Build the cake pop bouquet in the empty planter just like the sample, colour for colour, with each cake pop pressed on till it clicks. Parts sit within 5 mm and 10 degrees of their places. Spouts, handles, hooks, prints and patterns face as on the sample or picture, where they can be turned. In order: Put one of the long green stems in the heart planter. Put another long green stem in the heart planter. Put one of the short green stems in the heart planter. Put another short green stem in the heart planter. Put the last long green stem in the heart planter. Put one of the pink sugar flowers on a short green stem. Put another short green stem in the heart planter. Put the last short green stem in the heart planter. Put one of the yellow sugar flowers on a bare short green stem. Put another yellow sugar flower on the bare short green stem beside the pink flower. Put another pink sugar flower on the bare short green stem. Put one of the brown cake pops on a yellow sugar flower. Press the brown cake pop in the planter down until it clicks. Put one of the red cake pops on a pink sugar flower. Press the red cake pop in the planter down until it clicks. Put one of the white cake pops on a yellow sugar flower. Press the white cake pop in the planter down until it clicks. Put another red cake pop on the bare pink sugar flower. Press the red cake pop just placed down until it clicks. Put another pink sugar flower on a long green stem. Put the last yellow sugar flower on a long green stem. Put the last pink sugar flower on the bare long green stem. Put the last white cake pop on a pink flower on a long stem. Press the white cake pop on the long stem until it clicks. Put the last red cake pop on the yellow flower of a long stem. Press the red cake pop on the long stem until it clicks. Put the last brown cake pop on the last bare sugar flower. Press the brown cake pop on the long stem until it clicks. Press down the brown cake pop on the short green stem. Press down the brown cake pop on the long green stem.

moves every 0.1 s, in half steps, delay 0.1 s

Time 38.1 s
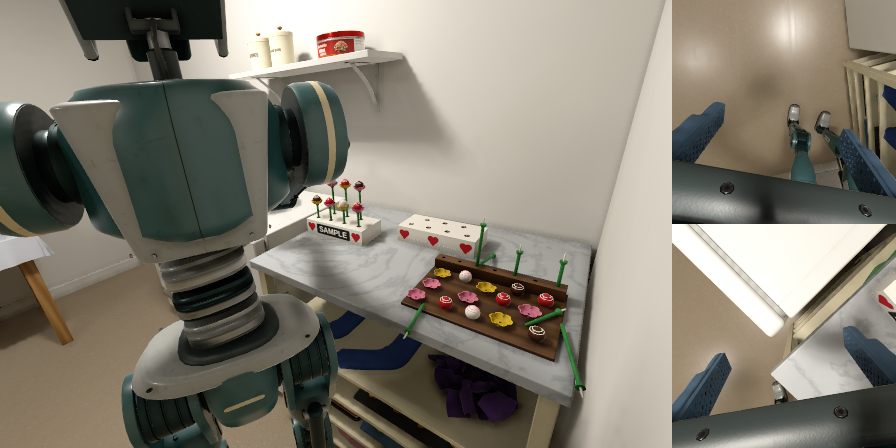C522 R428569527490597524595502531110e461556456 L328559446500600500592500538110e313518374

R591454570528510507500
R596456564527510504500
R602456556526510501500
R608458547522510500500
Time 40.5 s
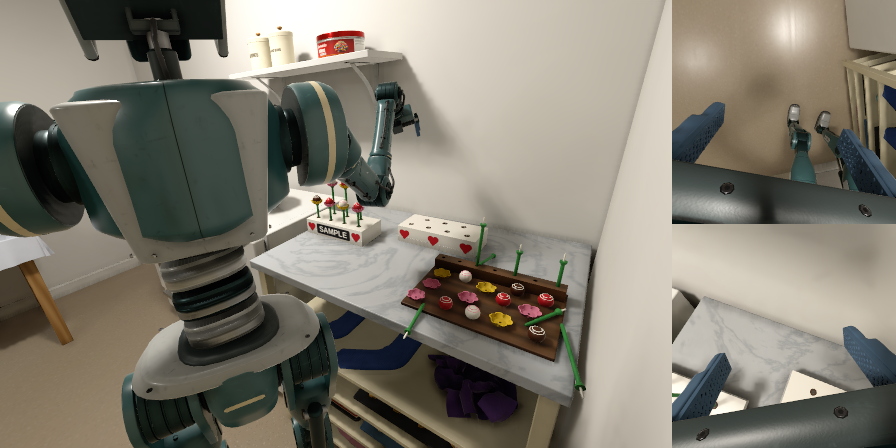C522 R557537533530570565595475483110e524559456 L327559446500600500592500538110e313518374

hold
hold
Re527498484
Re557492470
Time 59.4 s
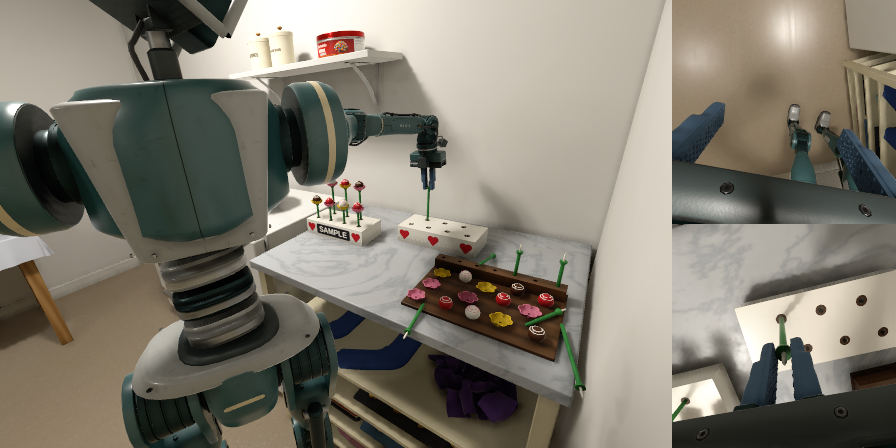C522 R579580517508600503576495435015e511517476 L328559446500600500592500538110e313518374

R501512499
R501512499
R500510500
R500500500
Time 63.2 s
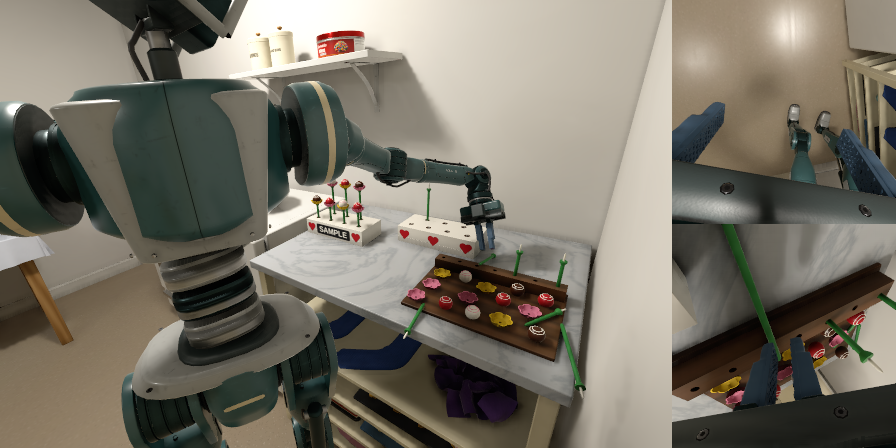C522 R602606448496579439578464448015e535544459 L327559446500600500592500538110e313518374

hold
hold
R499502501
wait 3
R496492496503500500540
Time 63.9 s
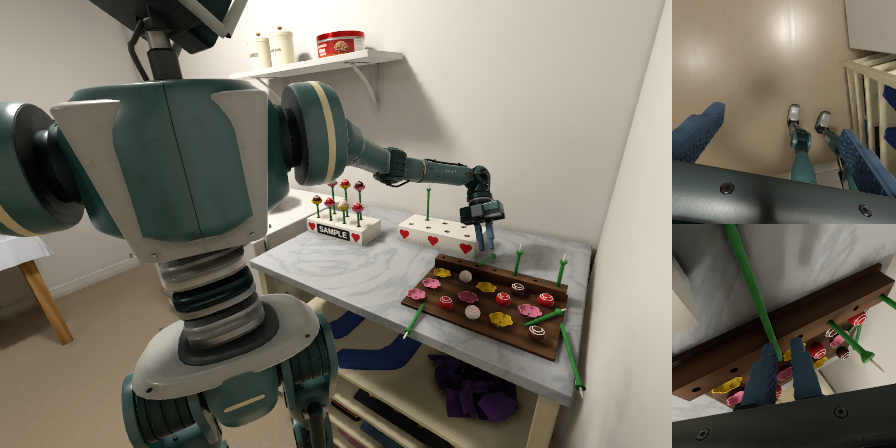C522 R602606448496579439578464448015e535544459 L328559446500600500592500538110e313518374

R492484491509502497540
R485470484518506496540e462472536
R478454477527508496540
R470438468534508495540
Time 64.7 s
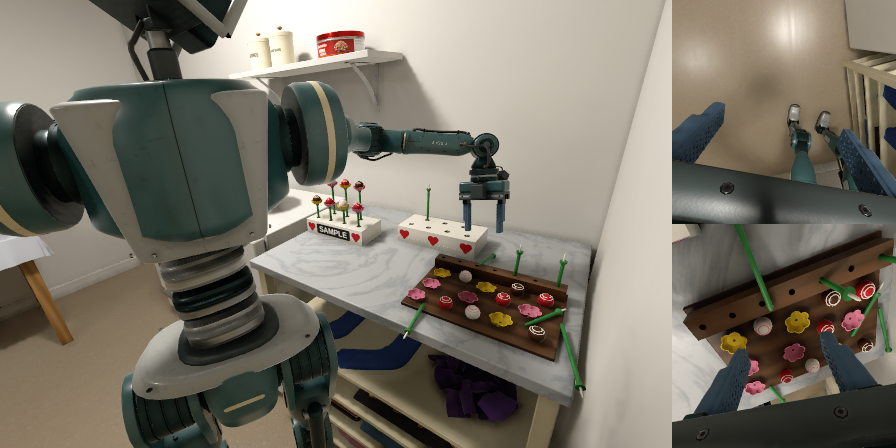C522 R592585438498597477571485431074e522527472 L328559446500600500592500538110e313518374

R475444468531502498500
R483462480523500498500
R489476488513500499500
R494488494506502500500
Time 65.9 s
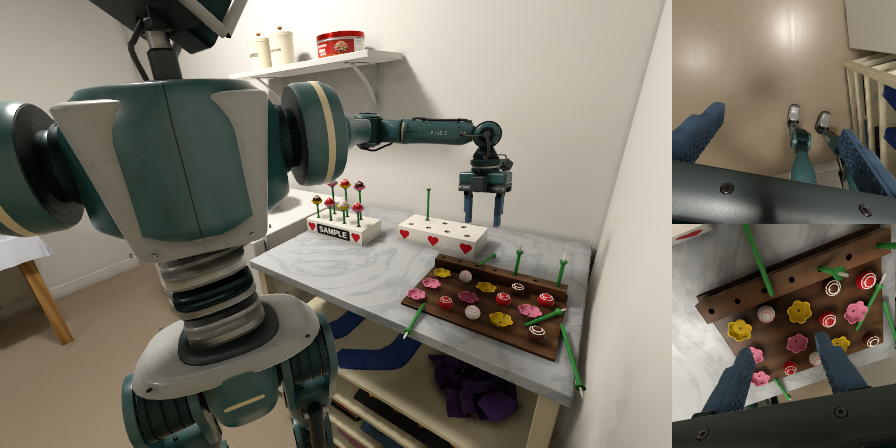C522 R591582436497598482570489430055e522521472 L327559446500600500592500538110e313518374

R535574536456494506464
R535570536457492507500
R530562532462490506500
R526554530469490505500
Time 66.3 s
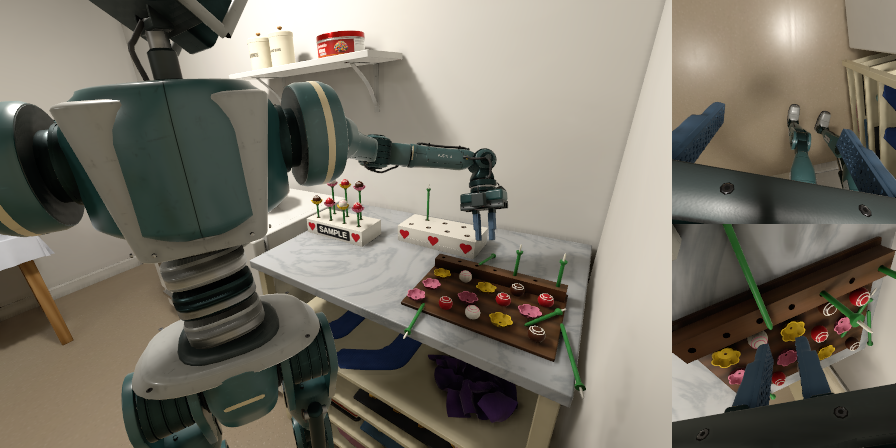C522 R598598444494586450575471440019e527535468 L328559446500600500592500538110e313518374

R519540523477492505500
R512524516487494504500
R505512509496496501500
R501504504
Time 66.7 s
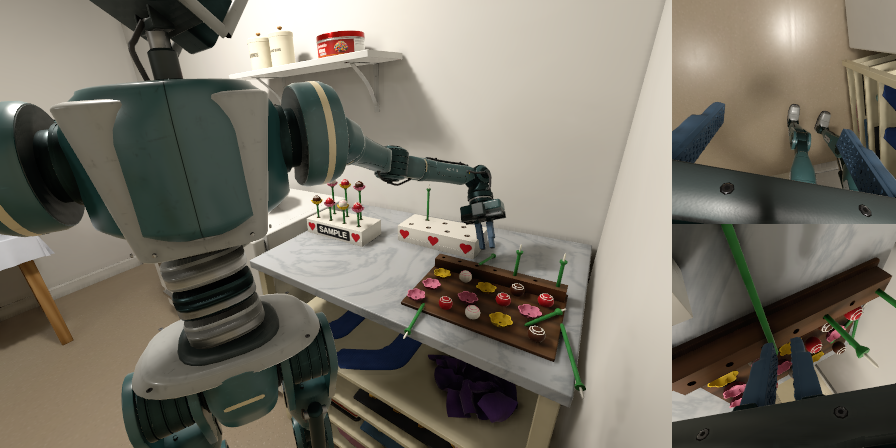C522 R602605448494577436579464450015e536542459 L328559446500600500592500538110e313518374

R500500503500500500500
hold
hold
R497494497504502499540
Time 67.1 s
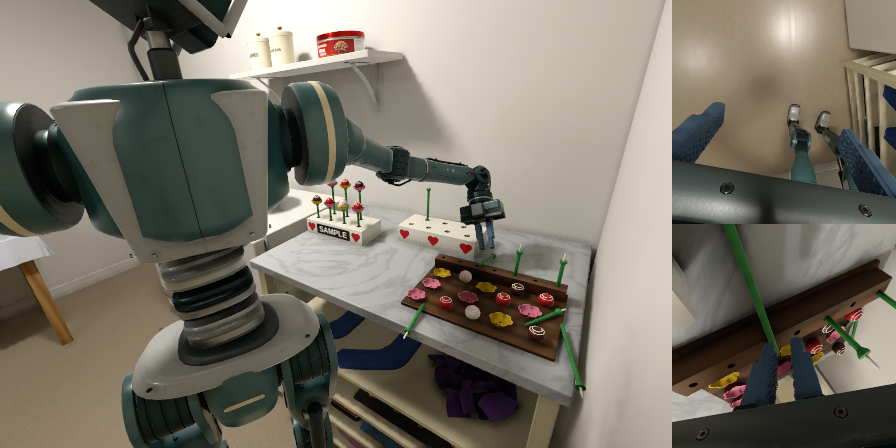C522 R602605448494577436579464450015e537543458 L328559446500600500592500538110e313518374

R492486491510504499540
R485470484518506496540
R478456477527508494540
R471442470536508494540e451442547
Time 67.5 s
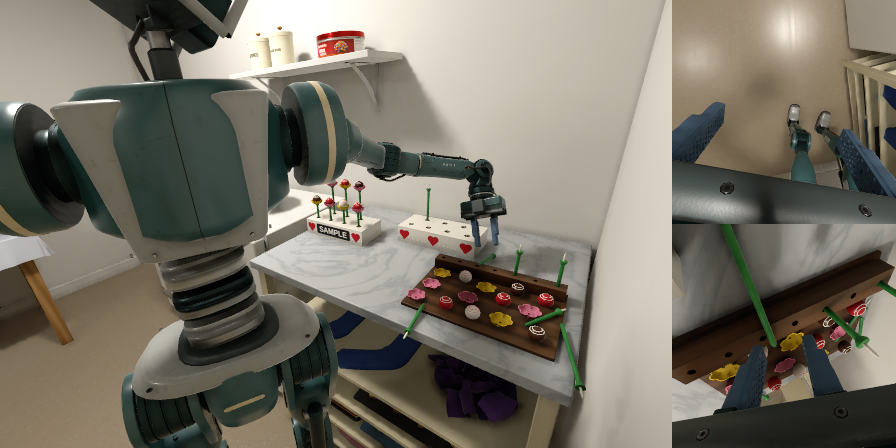C522 R600601445494583445576468443041e532540463 L328559446500600500592500538110e313518374

R468432464540508492540
R466426461545510493536
R464424460547508494500
R467430462541506494500
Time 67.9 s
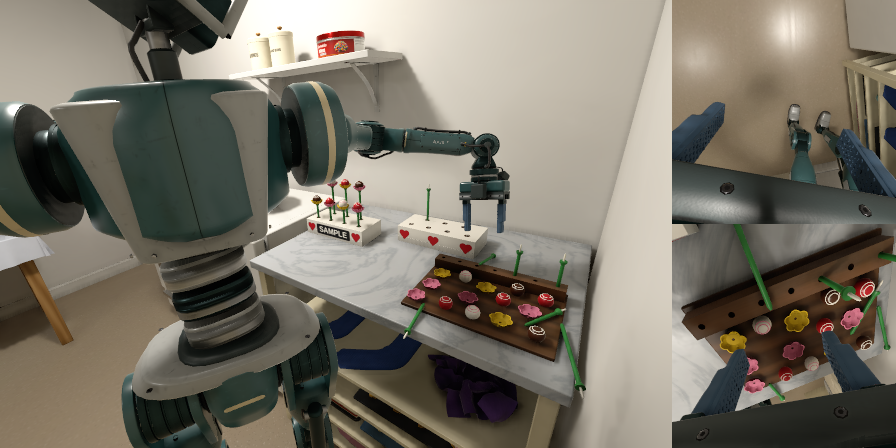C522 R592586438497597475571485431077e523526472 L327559446500600500592500538110e313518374

R474442470534504495500
R482460481523502498500
R490476487513500499500
R496490493507500499500
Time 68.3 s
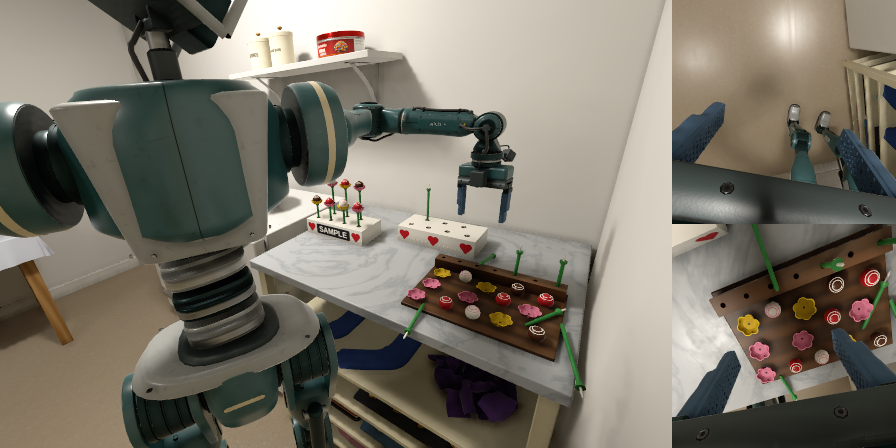C522 R587574432500600498569499428090e523514472 L327559446500600500592500538110e313518374

R497498497
hold
hold
R504508504497500503460
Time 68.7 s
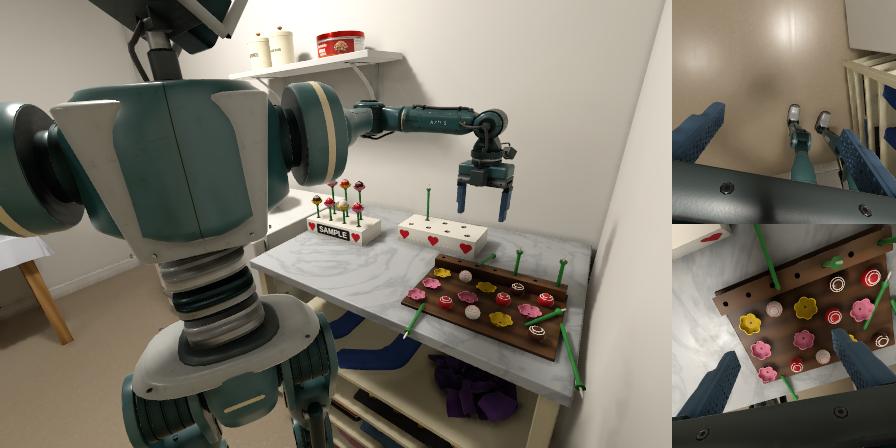C522 R587574432500600500569500427090e524513472 L328559446500600500592500538110e313518374

R508518509491498505460
R515532516486496508460
R521548525480496511460
R528564532470496515460
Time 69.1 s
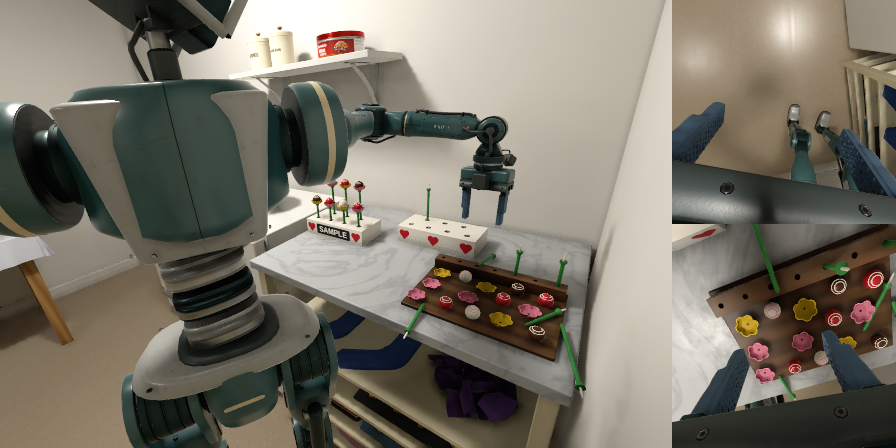C522 R589579434495600492570498429068e525515472 L327559446500600500592500538110e313518374

R533574538466494516460
R533574538466492516460
R532568536469492516500e546568461
R530562532473492515500e548564452
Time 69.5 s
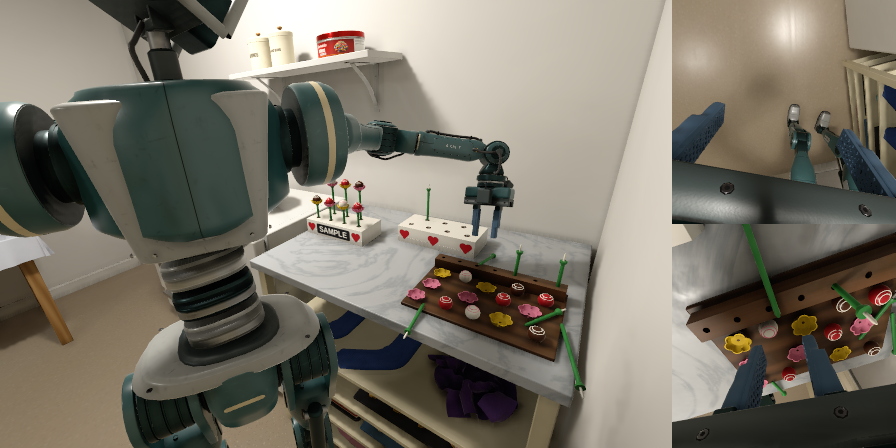C522 R596594442484593467574489434032e530526468 L328559446500600500592500538110e313518374

R526554527478492512500
R519542523483494508500
R512526516489494505500
R507514510494496503500
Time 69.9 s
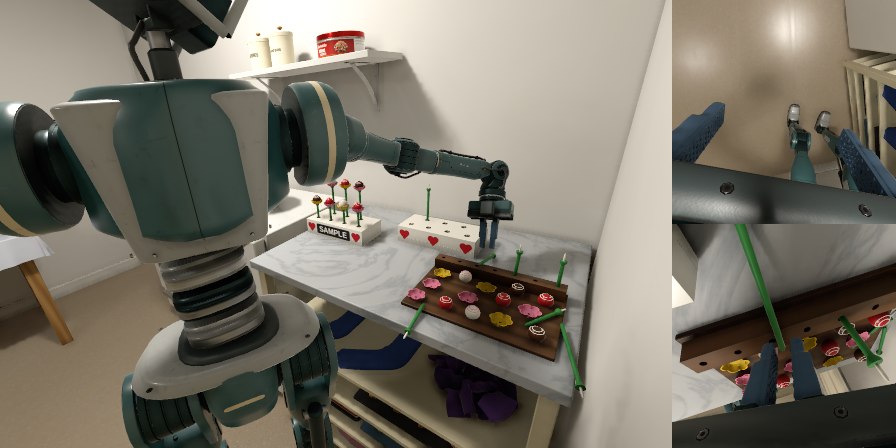C522 R601605447478584451579485440015e542537457 L328559446500600500592500538110e313518374

R503506506
hold
hold
R497494497504500499540
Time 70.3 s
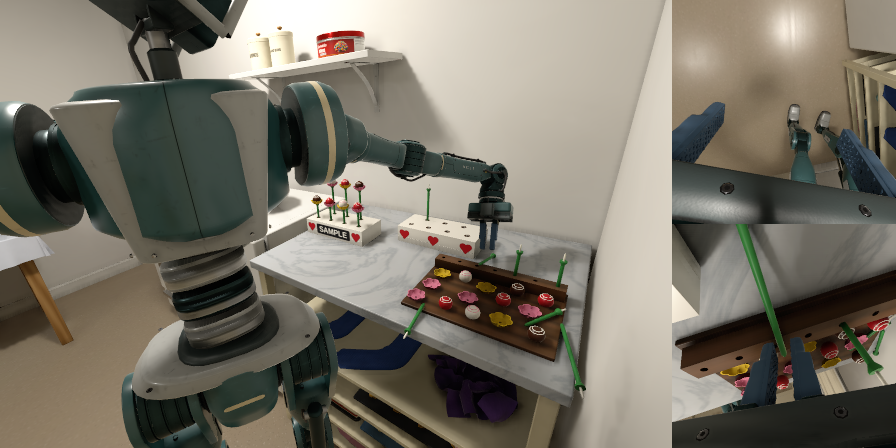C522 R602606448478583449579485441015e546539453 L327559446500600500592500538110e313518374

R493484493509502497540
R486470486514502495540
R481460480519502491540
R477446473524504488540
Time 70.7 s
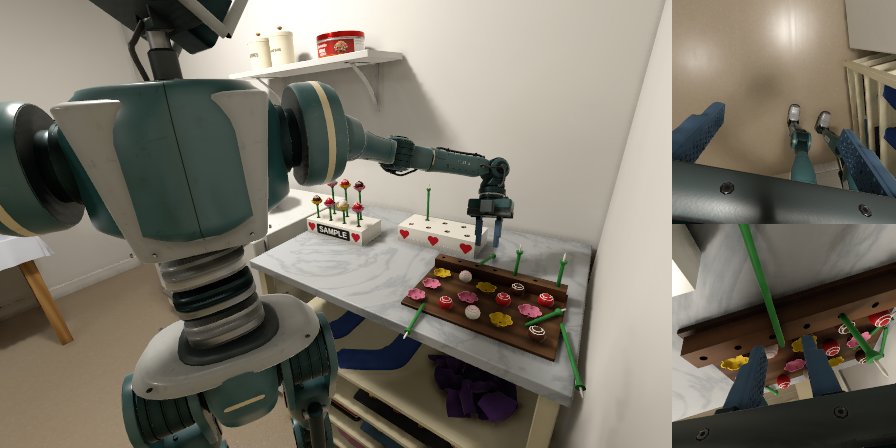C522 R600602446481588457578487439039e540536459 L328559446500600500592500538110e313518374

R473434465529504487540
R468428461531504484537e455442537
R466424458534504484500
R467426460533504485500
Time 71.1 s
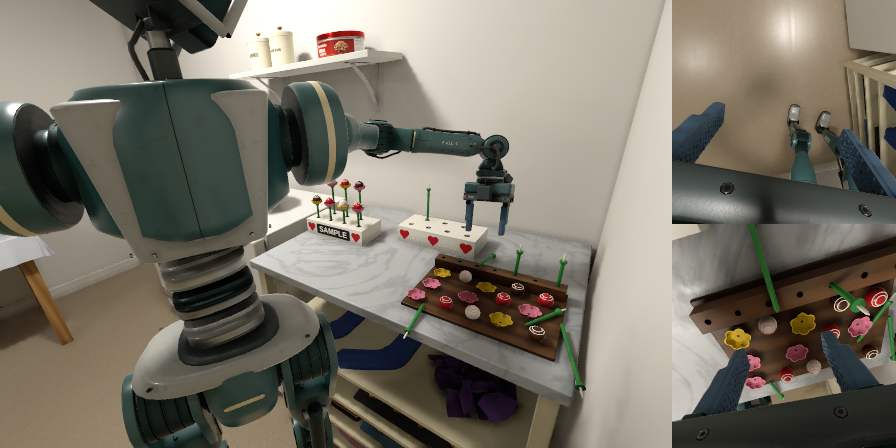C522 R593587439490597479575493435075e528526469 L328559446500600500592500538110e313518374

R471438467527502488500
R479454475520500492500
R488472484513500496500
R495486491507502499500
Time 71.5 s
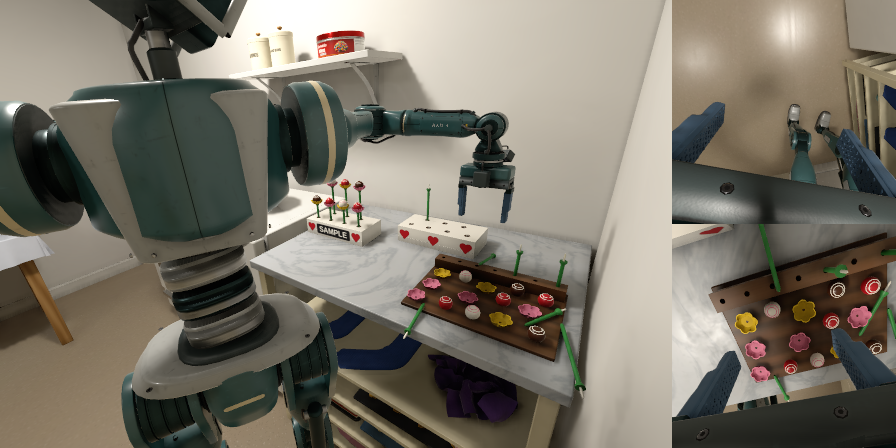C522 R588574432499600498574500433090e524516472 L327559446500600500592500538110e313518374

R497494497
R499500499500500500500
hold
R500500500
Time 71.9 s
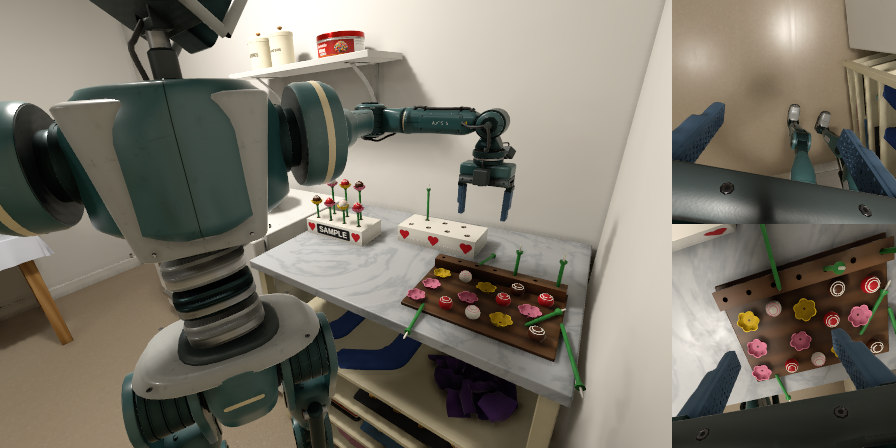C522 R587573431500600500574501433090e525514472 L328559446500600500592500538110e313518374

R503504503497500500460
R506512506493500501460
R510526513484500501460
R517540520476502501460
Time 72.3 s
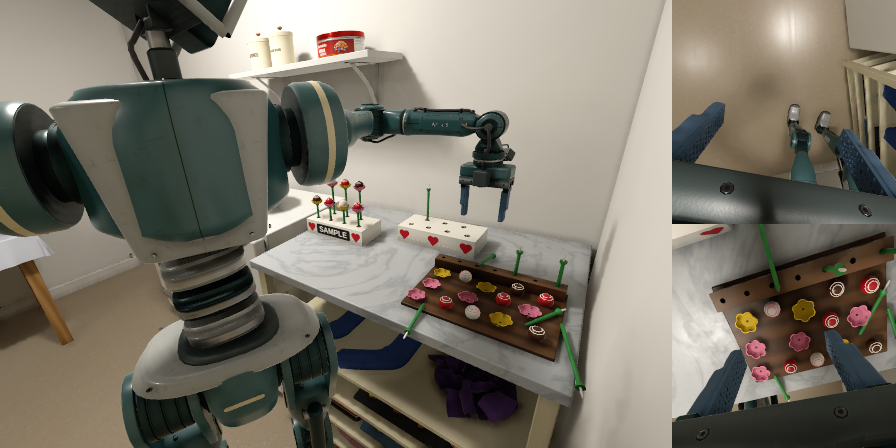C522 R588575432499600496574498433073e524515472 L327559446500600500592500538110e313518374

R523556527469502502460
R532570533459500503460
R534578539453498503464
R534576539455496505500
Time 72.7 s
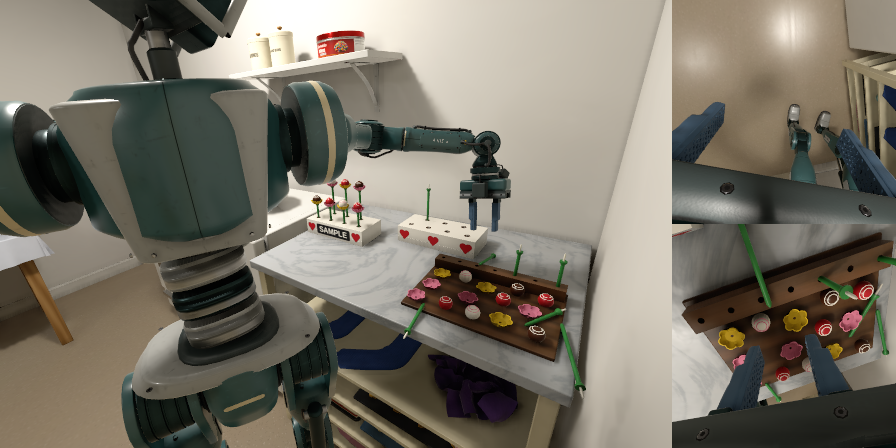C522 R594589439497595470574482435037e523525472 L327559446500600500592500538110e313518374

R532568536460494505500
R528558532466494505500
R522548526473494504500
R515532519483496502500
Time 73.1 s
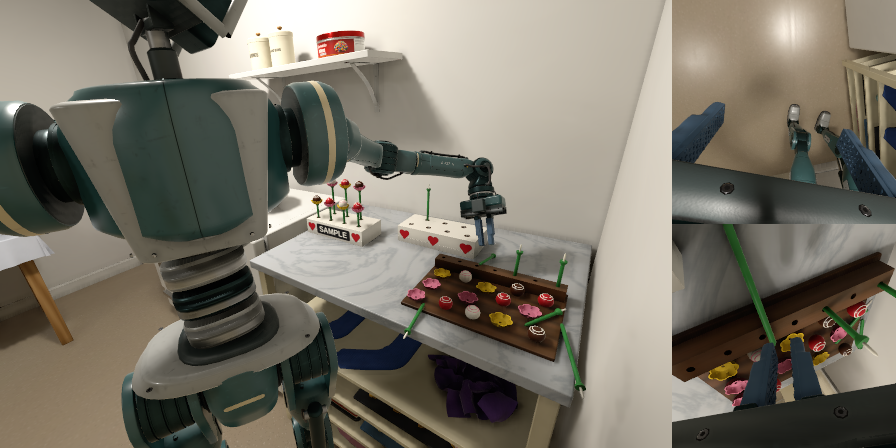C522 R601603446495582443577467446015e530539464 L328559446500600500592500538110e313518374

R507516513490498501500
R503506506
hold
hold
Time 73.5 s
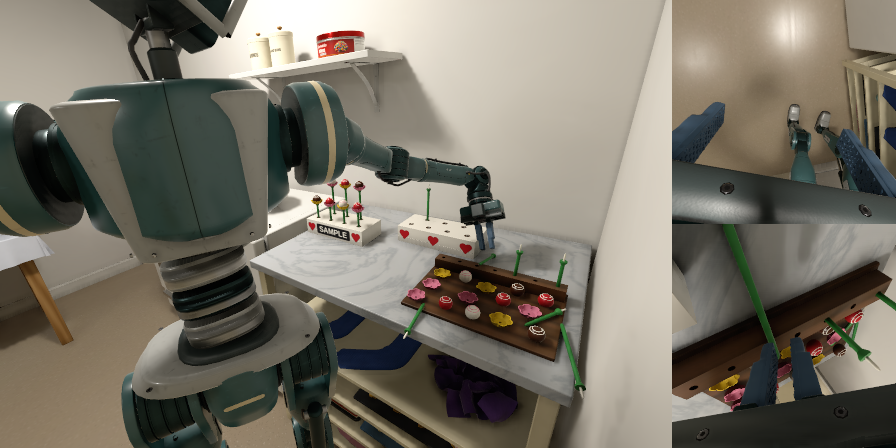C522 R602606448495577437578464450015e537543458 L327559446500600500592500538110e313518374

R496494498506500500540
R492484494511502497540
R485470484518506496540
R478454477527508496540
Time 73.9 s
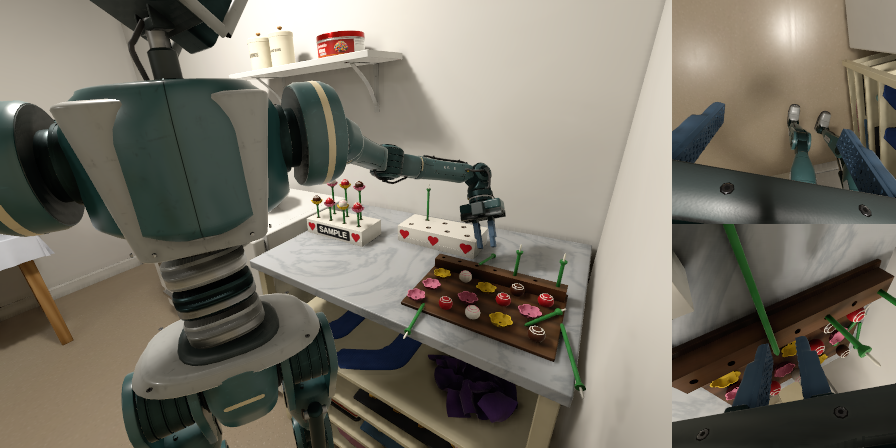C522 R601604447495581442577466446029e533542461 L328559446500600500592500538110e313518374

R470440468536510494540e452440546
R466428461541510494540
R463422458544508494539
R466422458545508493500
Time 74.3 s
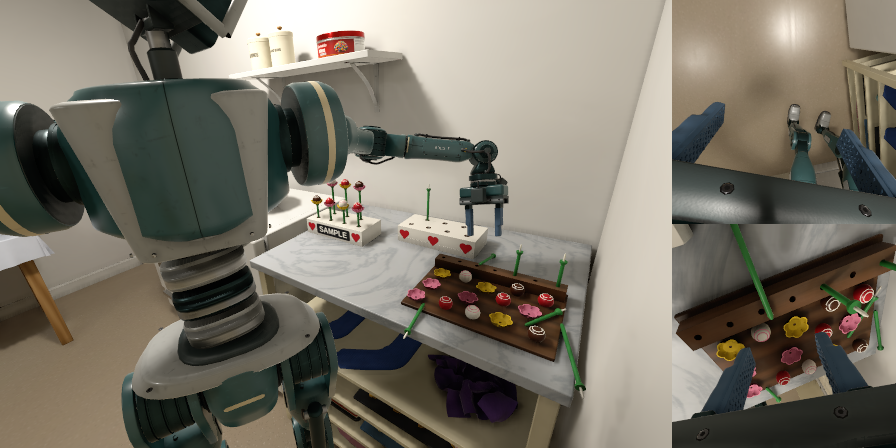C522 R594590440496595468572480434065e524530470 L327559446500600500592500538110e313518374

R468432464541506494500
R474444470533502497500
R482460478521500499500
R490476487514500500500
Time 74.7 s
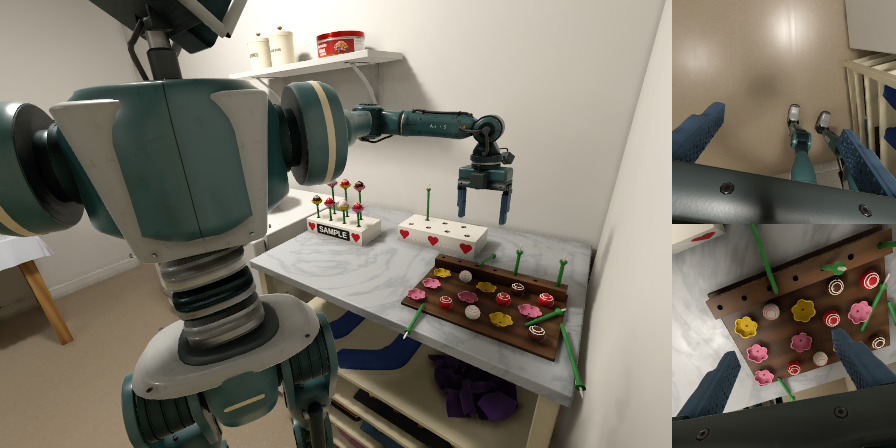C522 R588576433500600496570497428090e523515473 L327559446500600500592500538110e313518374

R496490496
R499498499
hold
hold
R503508503496500501460
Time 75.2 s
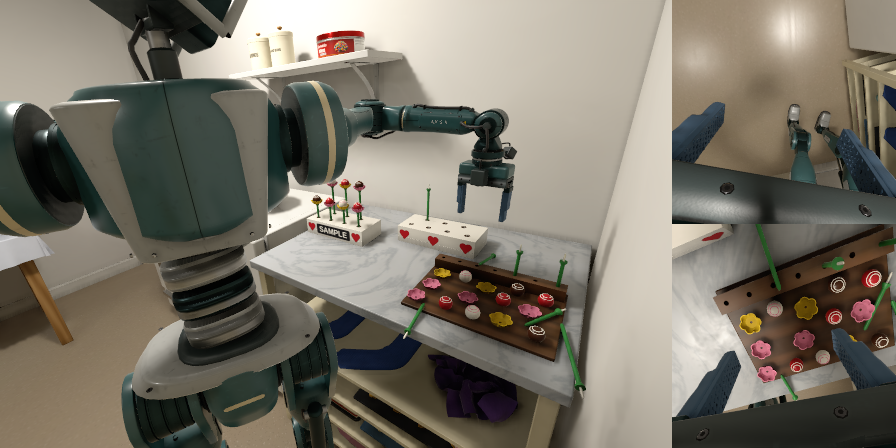C522 R587573432500600501570501428090e524513472 L328559446500600500592500538110e313518374

R507518507490500501460
R514534517482500501460
R522548523472500502460
R529564530460498505460
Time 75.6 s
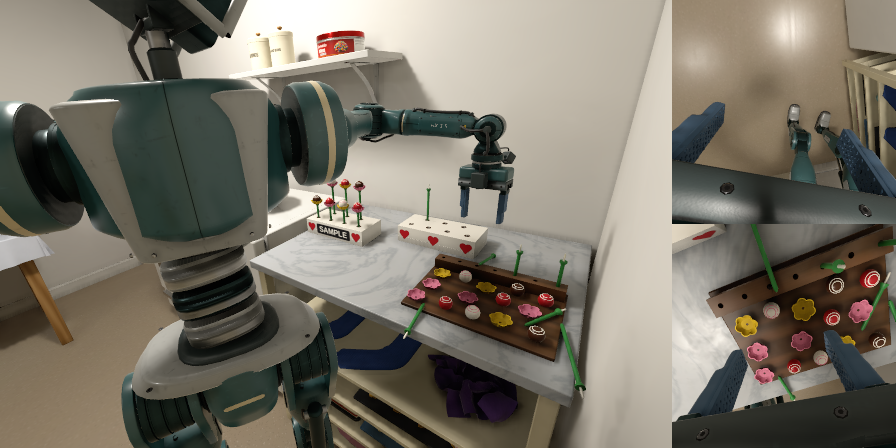C522 R589577434499600493570496428072e523516472 L327559446500600500592500538110e313518374

R535574536456494506460
R536576540456492506461
R534572539456492506500
R532564533462492506500
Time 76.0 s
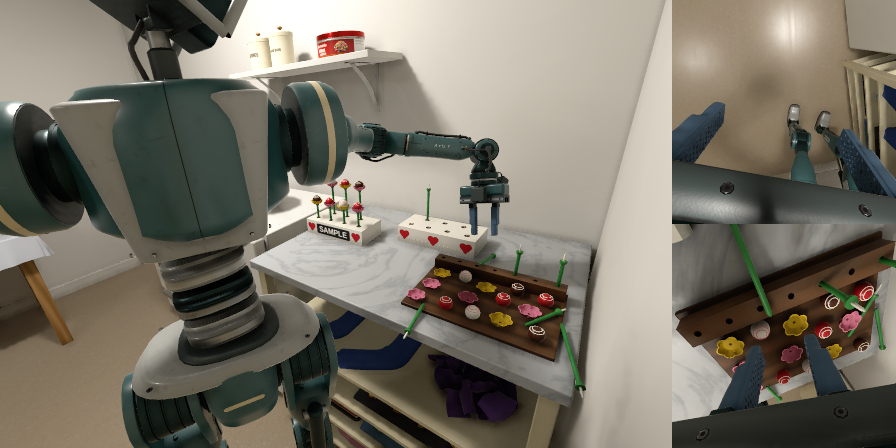C522 R596593441495592462573477435036e524530470 L328559446500600500592500538110e313518374

R526554530469490505500
R519538523480492502500
R512524516487494501500
R505512509
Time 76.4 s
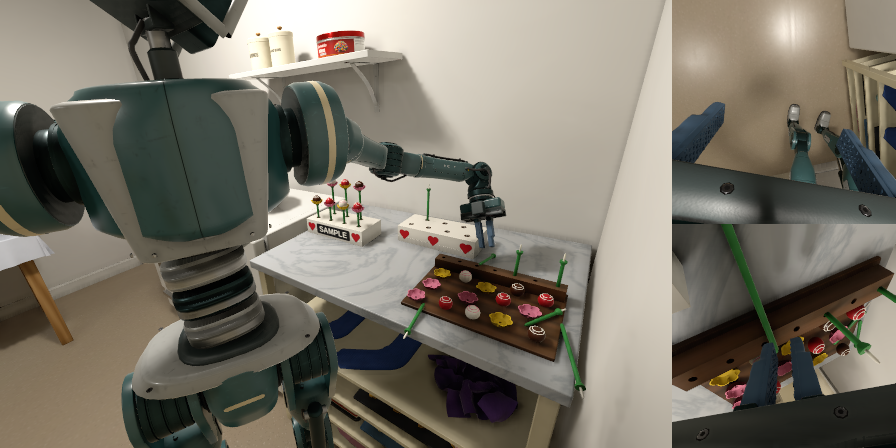C522 R602604447495580440577465447015e534541461 L328559446500600500592500538110e313518374

hold
hold
R496494498506502500540
R492484491510504499540
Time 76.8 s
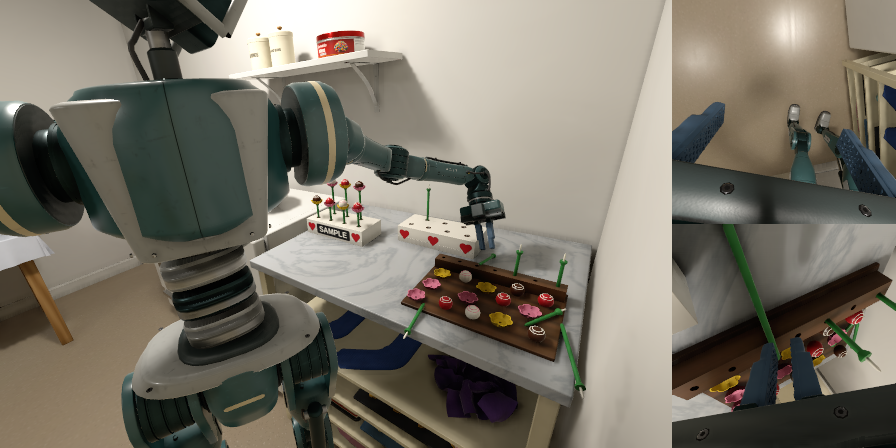C522 R602606448496578438578464449015e536542459 L327559446500600500592500538110e313518374

R485470484518506496540
R478454477526506495540
R471438470534508495540e454436544
R465428464541510494540
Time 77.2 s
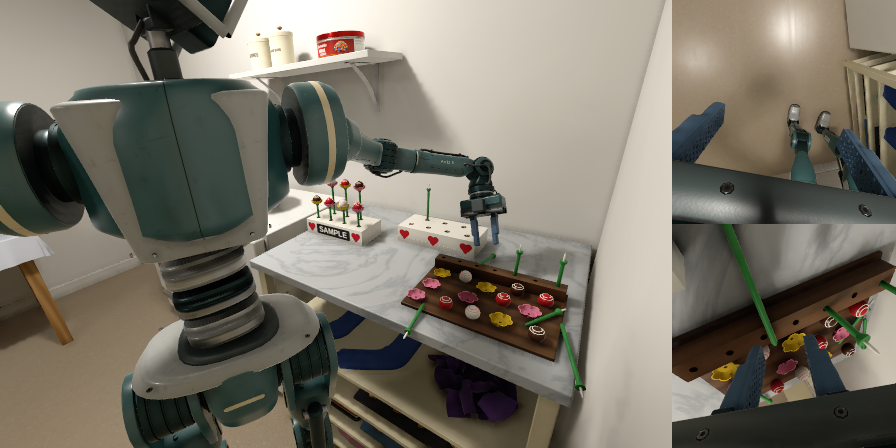C522 R599600445495586449575469442043e528537466 L328559446500600500592500538110e313518374

R463422458545510493538
R463422458545508493500
R467430462540504495500
R474444470531502498500
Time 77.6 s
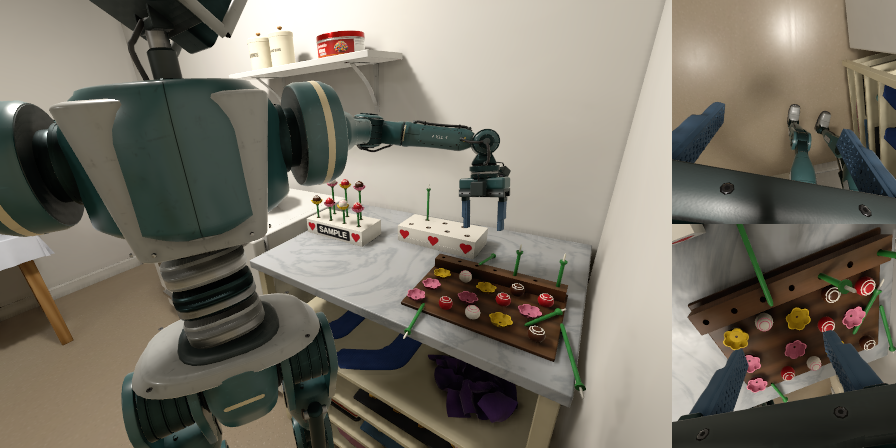C522 R591583437498598481570488430079e522519473 L327559446500600500592500538110e313518374

R482462478521502499500
R490476487513500499500
R494488494507500499500
hold
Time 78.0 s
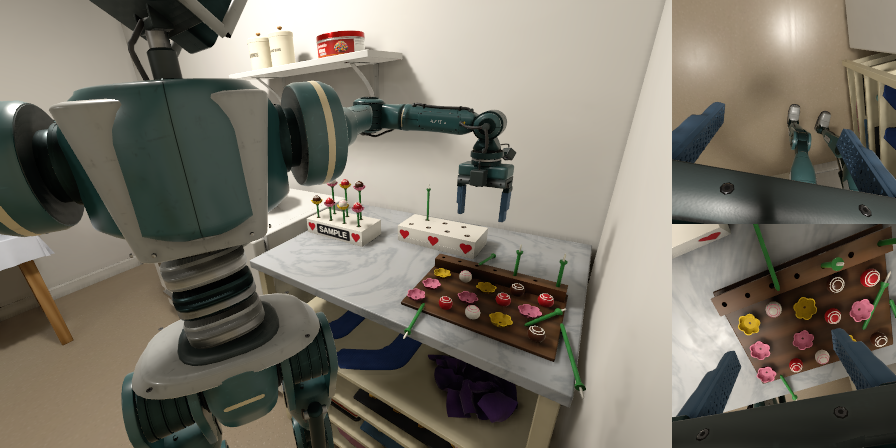C522 R587574432500600499569499428090e524511472 L328559446500600500592500538110e313518374

hold
hold
R504508504494500503460
R508520512489500503460
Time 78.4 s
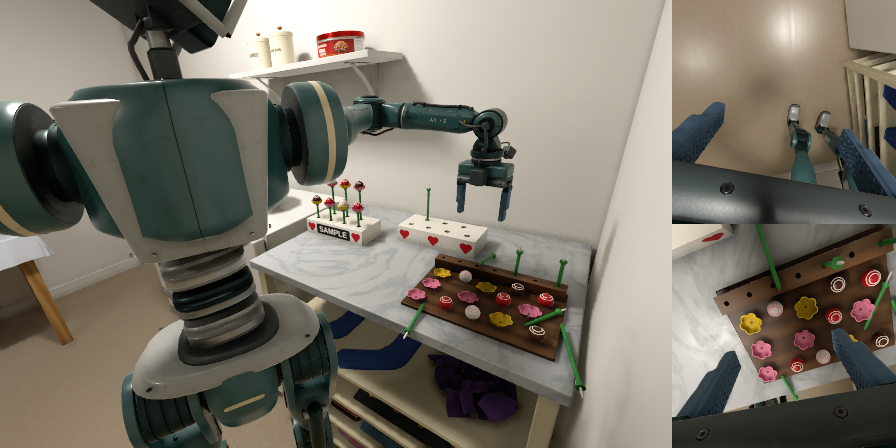C522 R587573432500600501569500428090e524510472 L328559446500600500592500538110e313518374

R514536520480500502460
R519550529472498502460
R526566539463496505460
R531578547456494506460
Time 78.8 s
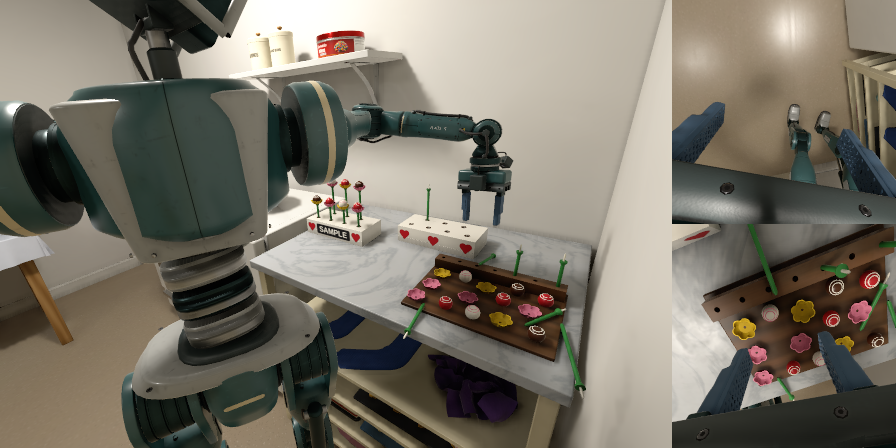C522 R590581436498599486570491429061e522517473 L327559446500600500592500538110e313518374

R531578547456492506463
R530574546459492506500
R527564543464492506500
R525556537469492505500
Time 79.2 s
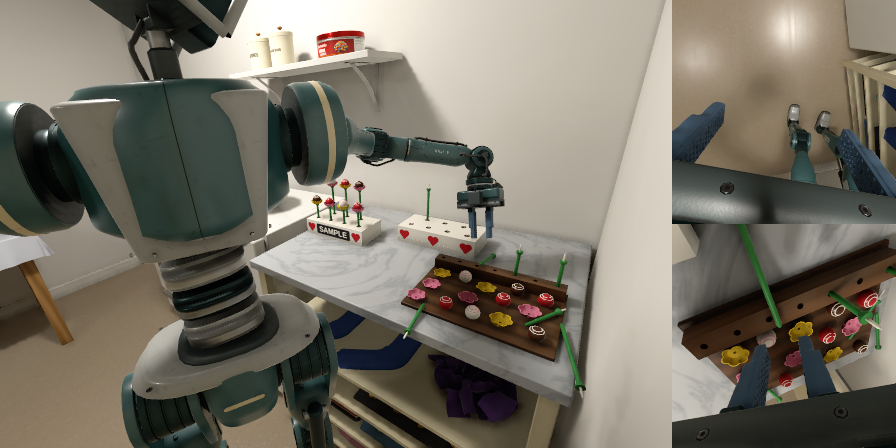C522 R596597446495589454574473439025e526533469 L328559446500600500592500538110e313518374

R519542529477492502500
R512526519486494503500
R505514511494496503500
hold
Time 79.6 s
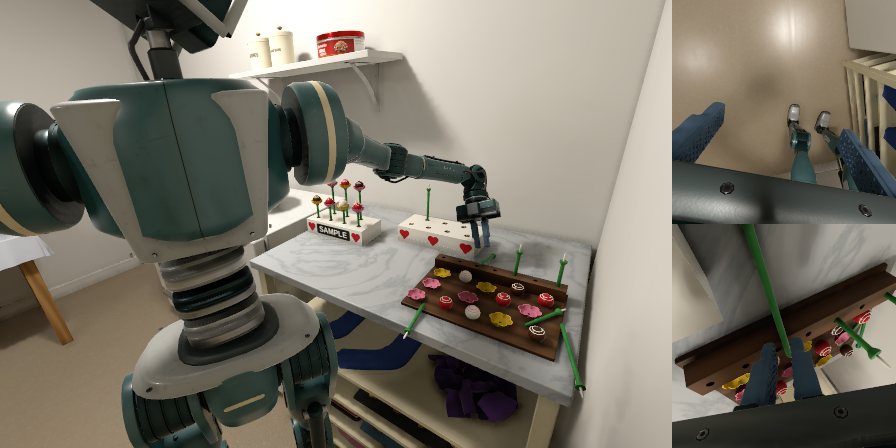C522 R600607452495578438578464449015e537541459 L328559446500600500592500538110e313518374

hold
hold
R501508499
R502520493
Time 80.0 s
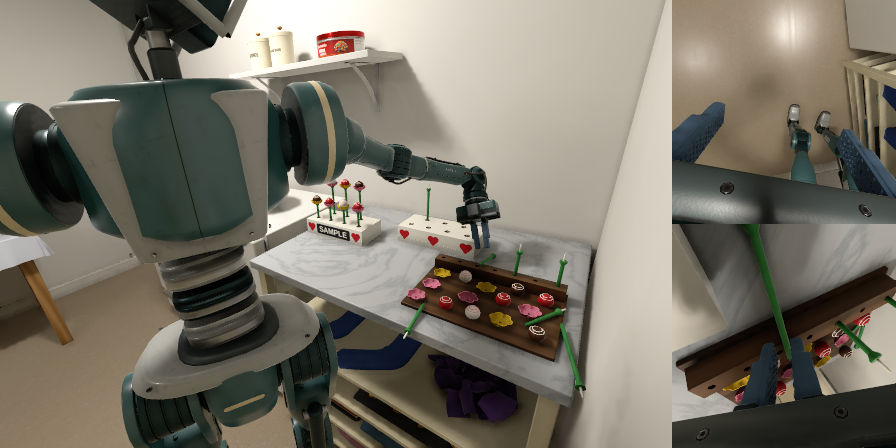C522 R601607453495578438579464449015e538542458 L327559446500600500592500538110e313518374

R503532486
R506536483
R506530486
R504520490
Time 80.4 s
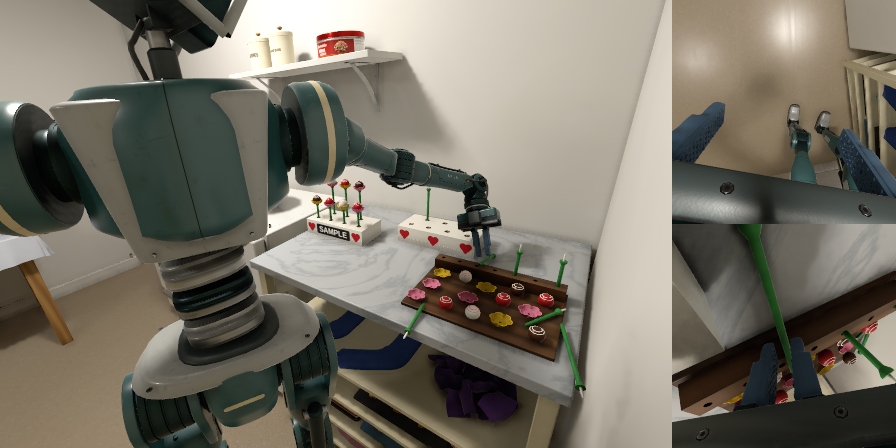C522 R601613450495578438579464449015e540545455 L328559446500600500592500538110e313518374

R503510494
R500504497
hold
R499500501500500500485
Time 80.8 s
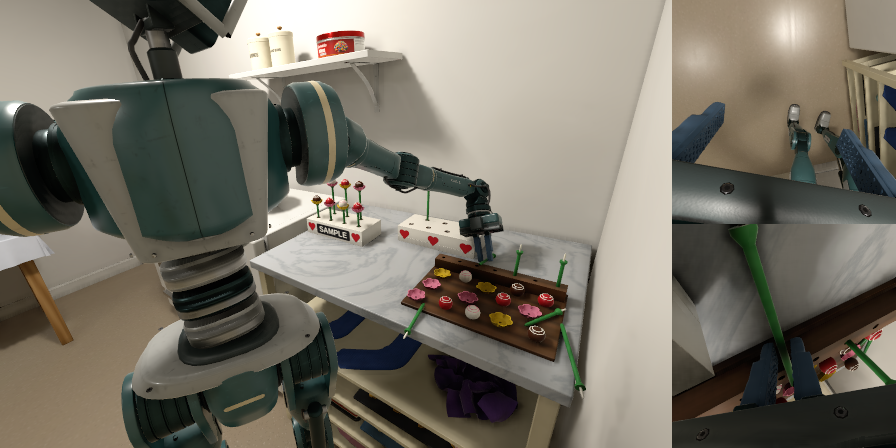C522 R602616448495578438579464449015e541546453 L328559446500600500592500538110e313518374

hold
hold
hold
hold
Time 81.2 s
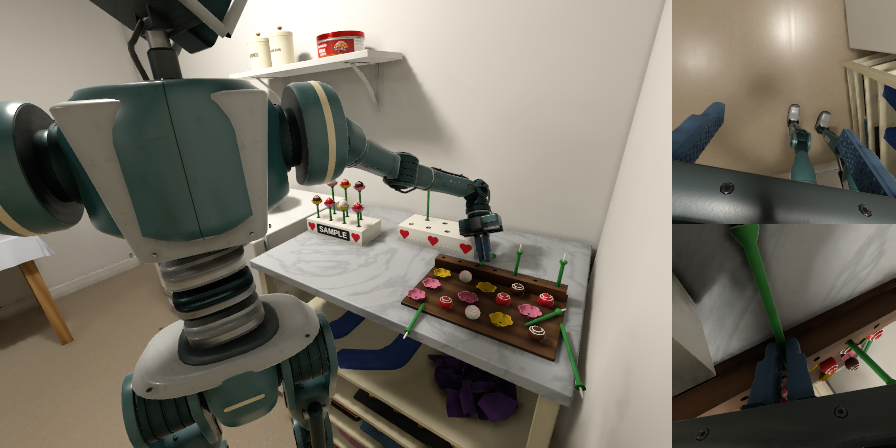C522 R602616449495578438579464449007e541546453 L328559446500600500592500538110e313518374

hold
R497490503
R493478504
R486458511501500499500e459476544
R480444519506500494500e445464558
